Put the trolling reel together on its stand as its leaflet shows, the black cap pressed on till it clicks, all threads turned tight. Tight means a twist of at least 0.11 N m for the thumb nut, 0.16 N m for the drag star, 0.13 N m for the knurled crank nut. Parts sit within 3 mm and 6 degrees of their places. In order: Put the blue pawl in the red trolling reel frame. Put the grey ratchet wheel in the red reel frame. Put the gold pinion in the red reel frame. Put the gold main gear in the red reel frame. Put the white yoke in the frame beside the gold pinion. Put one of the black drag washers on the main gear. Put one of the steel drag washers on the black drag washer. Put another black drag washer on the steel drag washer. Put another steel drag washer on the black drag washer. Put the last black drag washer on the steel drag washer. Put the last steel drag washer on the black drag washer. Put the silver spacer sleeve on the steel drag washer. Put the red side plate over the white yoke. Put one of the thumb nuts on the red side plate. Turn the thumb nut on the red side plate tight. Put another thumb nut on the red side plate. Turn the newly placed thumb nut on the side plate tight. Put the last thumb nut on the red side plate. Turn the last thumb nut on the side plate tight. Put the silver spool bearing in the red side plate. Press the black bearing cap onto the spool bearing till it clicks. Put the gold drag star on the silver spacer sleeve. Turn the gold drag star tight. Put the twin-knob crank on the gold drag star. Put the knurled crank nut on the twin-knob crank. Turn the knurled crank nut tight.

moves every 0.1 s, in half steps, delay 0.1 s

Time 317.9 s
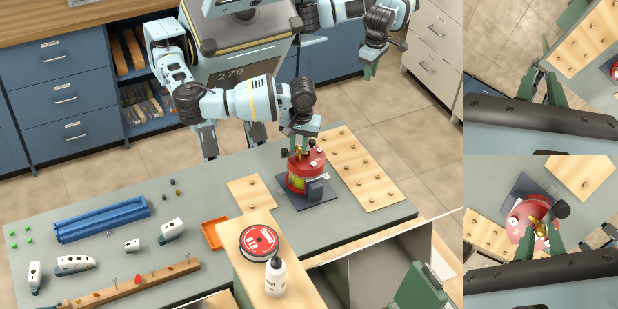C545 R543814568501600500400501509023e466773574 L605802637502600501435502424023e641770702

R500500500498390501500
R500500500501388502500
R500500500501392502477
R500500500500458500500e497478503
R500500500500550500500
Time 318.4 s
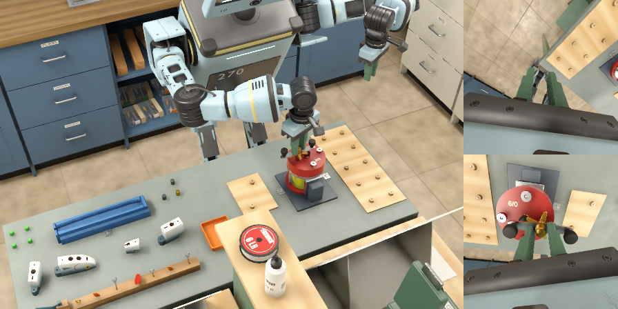C545 R543814568500600500427500431017e467772574 L605802637502600501435502424023e641770702

R500500500500604500500e497480503
R500500500500618500500
R500500500500616500500
R500500500500616500500
R500500500500616500500
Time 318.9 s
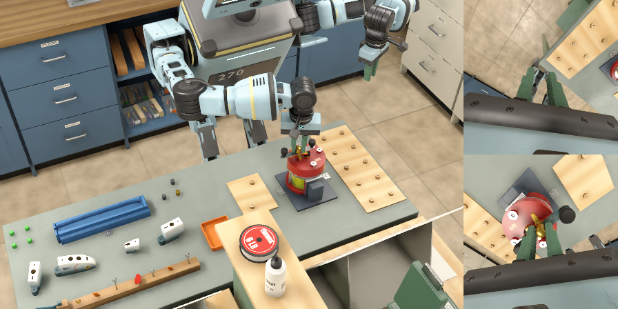C545 R543814568500600500405500530017e466769575 L605802637502600501435502424023e641771702

R500500500500616500500e498484504
R500500500500616500500
R500500500500616500500
R500500500500616500500
R500500500500616500500e501484504
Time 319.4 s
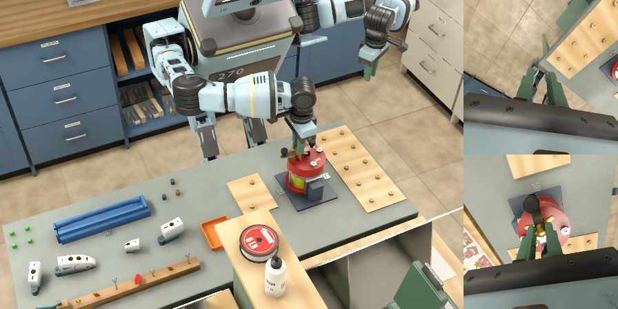C545 R543814568500600500474500597017e466766575 L605802637502600501435502424023e641770702

R500500500500618500500
R500500500500616500500
R500500500500616500500
R500500500500616500500e504478507
R500500500500594500500
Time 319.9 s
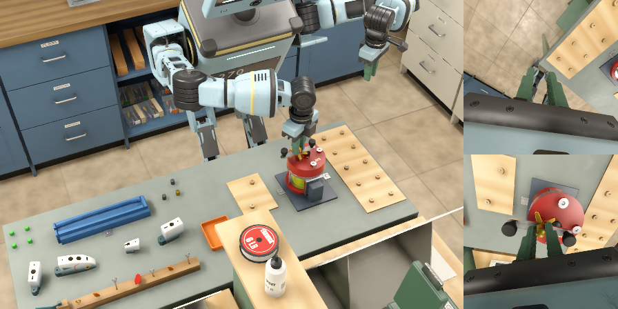C545 R543814568501600500582500557017e466761577 L605802637502600501435502424023e641770702

R500500500500562500500
R500500500500484500500
hold
hold
hold
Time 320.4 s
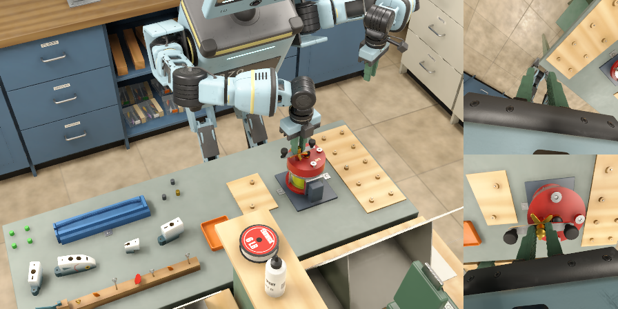C545 R543814568501600500587500550017e466760577 L605802637502600501435502424023e641770702

hold
R500500500500548500500
R500500500500598500500
R500500500500614500500e502478509
R500500500500616500500
R500500500500618500500
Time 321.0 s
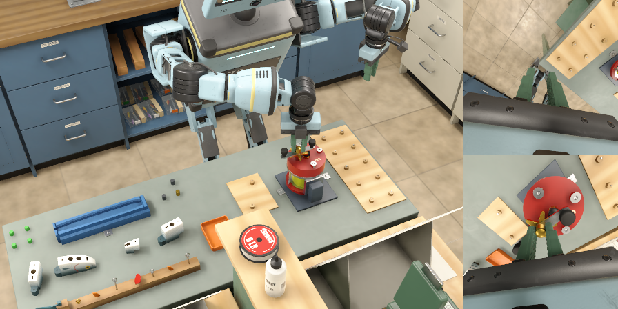C545 R543814568501600500596499473017e466756579 L605802637502600501435502424023e641770702

R500500500500608500500
R500500500500566500500
R498500501500524500500
hold
hold
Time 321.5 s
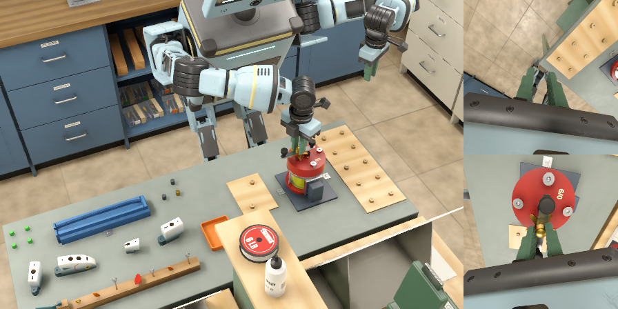C545 R543814568501600499570499428017e466754580 L605802637502600501435502424023e641770702

R497500500501500502510
R497500500501500502506
hold
hold
R503500500500494500500
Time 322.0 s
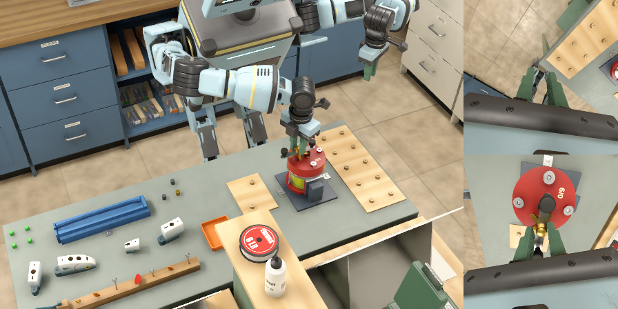C545 R542814568500600500570500428023e466754580 L605802637502600501435502424023e641770702

R503492500499464498500
R502484499499432498500
R500482500500418500500
R500484500500422500477
R500490500502452499500
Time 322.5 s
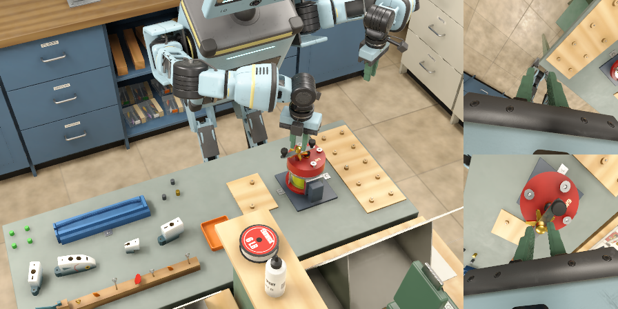C545 R543810568501600499598499478015e466756579 L605802637502600501435502424023e641770702

hold
R500500500500498500500
hold
hold
R500506500
R500512500e503500500
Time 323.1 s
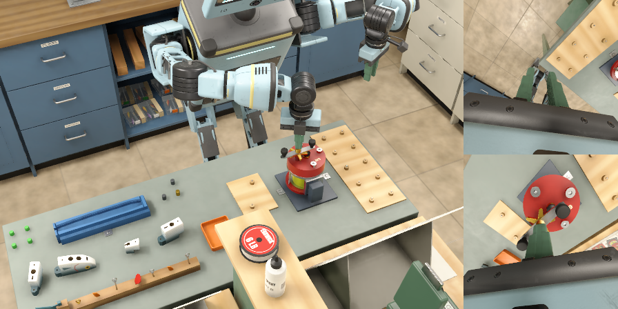C545 R543810568501600500599499485000e466756578 L605802637502600501435502424023e641770702

R500516500e503500500
R500522500
R500528500
R500534500
R500538500
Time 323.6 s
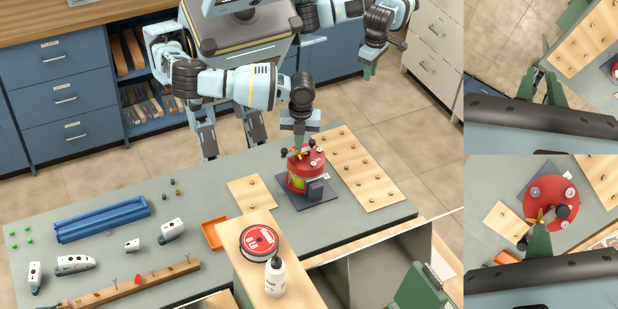C545 R543810568502600499599498485000e466756579 L605802637502600500435502424023e641770702

R500540500
R500542500
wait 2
R500550500504500505500
R500556500504502505500
R500558500505516503500
R500558500505530503500
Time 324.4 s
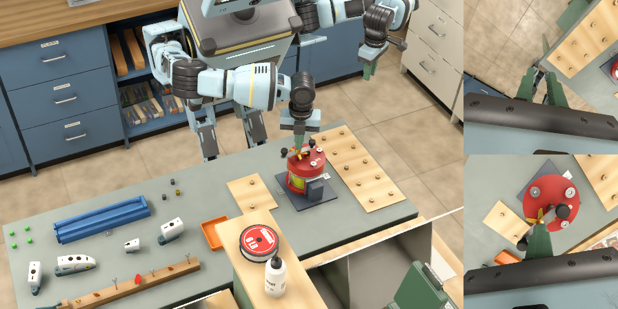C545 R543810568502600499599498484000e466756579 L604802638502600500435502424023e641770702

R500558500504536505500
R500560500504538505500
R500560500505538503500
R500560503505538503500
R500560503505538503500
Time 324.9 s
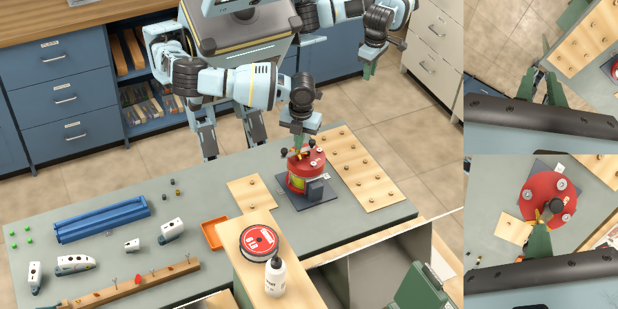C545 R543810568502600500588498452000e466755579 L604802638502600500435502424023e641770702

R500560503504538505500
R500560503503538503500
R500560503504538502500
R501560504505538503500
R501560504505538503500
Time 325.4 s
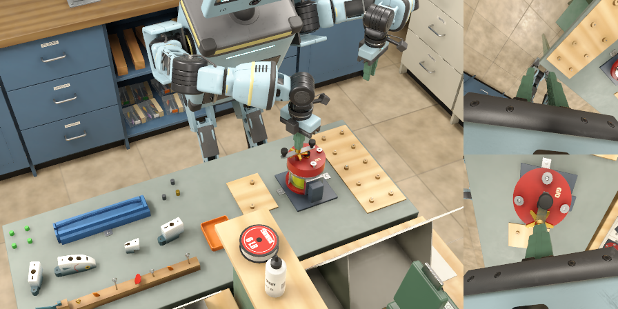C545 R543810567503600500566498425000e466753580 L604802638502600500435502424023e641770702

R501560504505538503500
R502556506505536503500e506510498
R502538506505524503500
R502520506
R502516506
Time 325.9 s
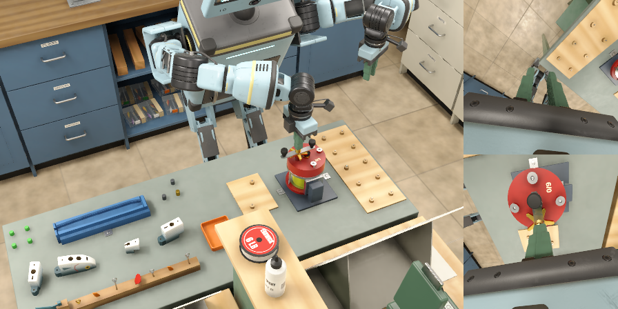C545 R543810567502600500543499410000e466751581 L604802637502600500435502424023e641770702

hold
hold
hold
R487492506503500500525
R467470507
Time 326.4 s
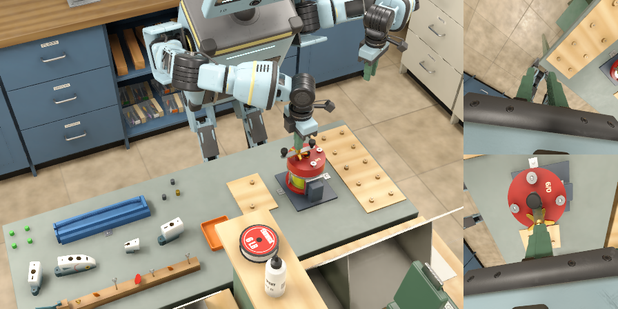C545 R542810567501600501543501410000e465751581 L605802637502600501435502424023e641770702

R433462503
R404472504500500500500
R393482505
R391488507
R391490507
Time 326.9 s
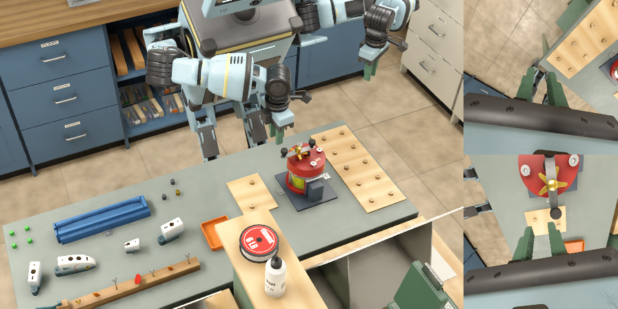C545 R520803570502600501543501410025e440745580 L605802637502600500435502424023e641770702

R390492505500500503500e395496514
R390494505
R391492507
R393492505e396534518
R390494505e397548520
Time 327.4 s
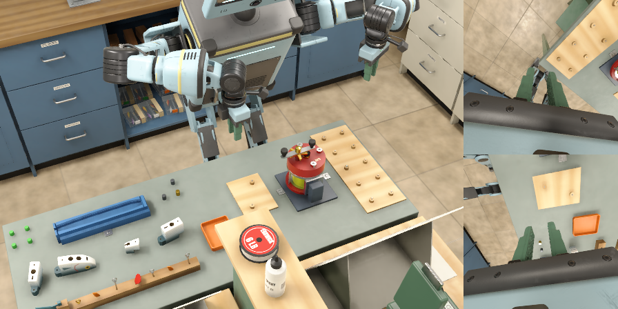C545 R490800572501600501543501410025e411748585 L605802637502600500435502424023e641770702

R390496505498502501500e401558525
R390498505
R396504506
R407506504
R430514503
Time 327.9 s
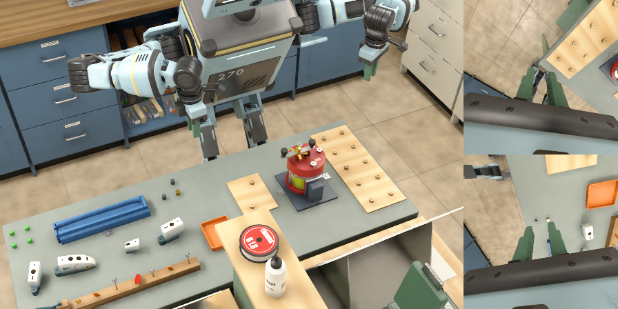C545 R461800574502600500543500410025e386763596 L605802637502600501435502424023e641770702

R454518501
R479514499
hold
hold
R500500500
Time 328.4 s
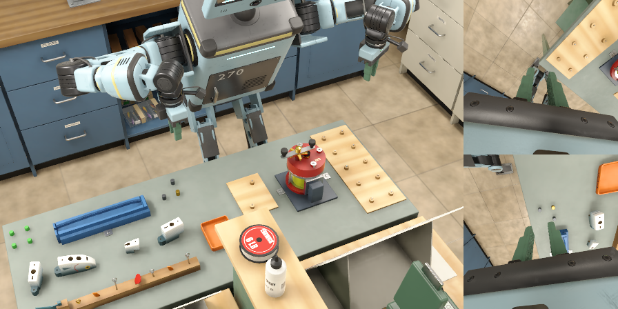C545 R453803575501600501543500410025e381767599 L605802637502600501435502424023e641770702

hold
hold
hold
hold
L500500500
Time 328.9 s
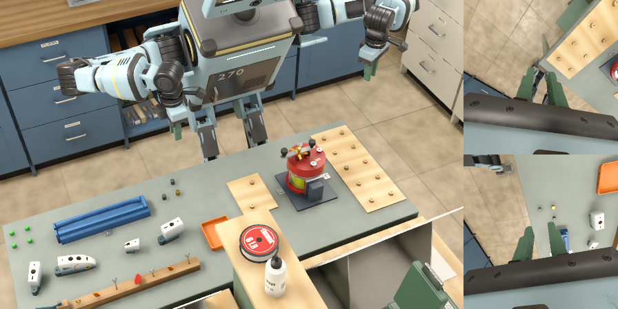C545 R453803575501600501543500410025e381767599 L605802637502600501435502424023e641770702

hold
hold
hold
hold
hold
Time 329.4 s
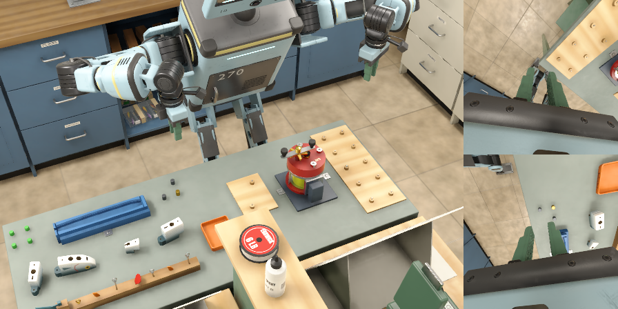C545 R453803575501600501543500410025e381767599 L605802637502600501435502424023e641770702

done
